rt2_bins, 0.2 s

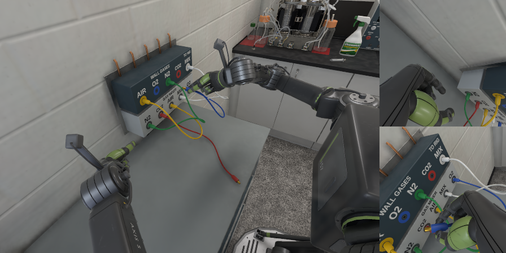R 560 -172 313, 78 35 -51, 25 -93 -27, 2, tips 12 34 124, 20 58 126, 6 45 62, -10 42 56, -22 41 51. L 611 148 283, 15 -95 -27, -75 -29 60, 17, tips 15 -24 124, 15 -69 125, 7 -43 74, -10 -40 66, -21 -39 59. Base. Camera 266 400 694, 35 -66 -66, -90 -44 -4

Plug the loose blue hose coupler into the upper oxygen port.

0 147 132 126 128 140 102 255 128 128 128 128 128 128 128 128 128 128 128 128 128 128 128 128 128 128 128 128 128 211 128 128 128 128 128 128 128 128 128 128 128 128 128 128 128 128 128 128
